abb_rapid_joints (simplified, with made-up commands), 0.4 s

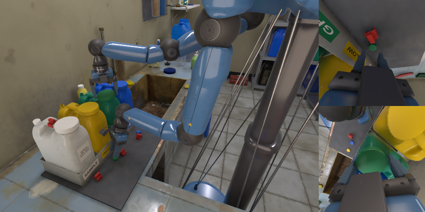R joints -40 62 38 0 -100 -107, 570 176 625, 0 1 -100, 55 84 1, 94. L joints 3 -1 95 -17 -86 -116, 446 285 384, 13 32 -94, -92 38 0, 37. Torso joints 826. Base. Camera -90 670 1039, 48 -70 -53, -83 -56 -1
T_ROB_R: MoveAbsJ [-39.7,61.6,37.6,-0.4,-100.0,-107.0], v10, fine, tool0;
T_ROB_R: g_MoveTo 94.0;
T_ROB_L: MoveAbsJ [3.4,-1.0,94.8,-17.0,-85.7,-116.0], v10, fine, tool0;
T_ROB_L: g_MoveTo 36.9;
Set_torso [826.4];
Set_base [0.0,0.0,0.0];

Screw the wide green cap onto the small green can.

T_ROB_R: MoveAbsJ [-39.6,61.5,37.7,-0.1,-100.0,-107.1], v10, fine, tool0;
T_ROB_R: g_MoveTo 45.8;
